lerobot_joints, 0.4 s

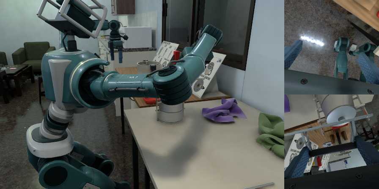R joints 119 72 -96 99 -45 77 -39, 443 -257 263, 18 69 -70, -95 32 7, 89. L joints -14 126 33 111 127 -90 36, 366 312 234, 0 0 -100, 0 -100 0, 110. Torso joints 254. Base. Camera -186 -929 455, 48 81 -32, 86 -52 -1
{"right_j1.pos": 119.2, "right_j2.pos": 72.4, "right_j3.pos": -96.1, "right_j4.pos": 99.2, "right_j5.pos": -45.1, "right_j6.pos": 77.1, "right_j7.pos": -38.9, "right_grip.pos": 81, "left_j1.pos": -14.4, "left_j2.pos": 125.8, "left_j3.pos": 32.9, "left_j4.pos": 110.8, "left_j5.pos": 127.4, "left_j6.pos": -90.2, "left_j7.pos": 35.8, "left_grip.pos": 100, "t1.pos": 253.8, "forward.pos": 0.0, "left.pos": 0.0, "turn_left.pos": 0.0}

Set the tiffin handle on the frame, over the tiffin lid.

{"right_j1.pos": 118.8, "right_j2.pos": 72.6, "right_j3.pos": -94.6, "right_j4.pos": 99.8, "right_j5.pos": -44.7, "right_j6.pos": 78.5, "right_j7.pos": -44.4, "right_grip.pos": 72, "left_j1.pos": -14.3, "left_j2.pos": 125.8, "left_j3.pos": 32.9, "left_j4.pos": 110.8, "left_j5.pos": 127.4, "left_j6.pos": -90.2, "left_j7.pos": 35.9, "left_grip.pos": 100, "t1.pos": 253.9, "forward.pos": 0.0, "left.pos": 0.1, "turn_left.pos": 0.0}
